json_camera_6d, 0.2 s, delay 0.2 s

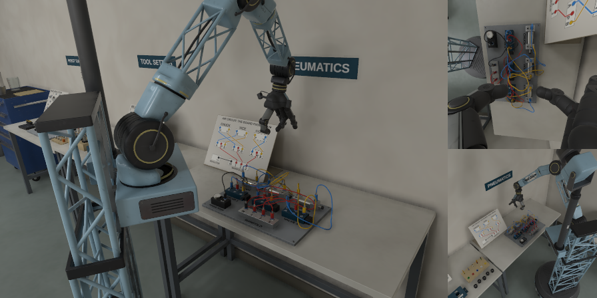R 210 -75 1431, -9 93 36, 71 -20 68, 50, tips 0 -38 160, 30 125 157, 0 35 162, -30 124 157. Camera 795, -6 -93 -37
{"arm": {"position": [0.210, -0.075, 1.431], "rotation": [-0.702, -0.319, 0.637, 0.706, -0.196, 0.680], "gripper": 0.050, "thumb": [0.000, -0.038, 0.160], "index": [0.030, 0.125, 0.157], "middle": [0.000, 0.035, 0.162], "ring": [-0.030, 0.124, 0.157]}}

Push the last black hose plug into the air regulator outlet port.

{"arm": {"position": [0.230, -0.069, 1.435], "rotation": [-0.445, -0.330, 0.833, 0.892, -0.085, 0.443], "gripper": 0.050, "thumb": [0.000, -0.038, 0.160], "index": [0.030, 0.125, 0.157], "middle": [0.000, 0.035, 0.162], "ring": [-0.030, 0.124, 0.157]}}
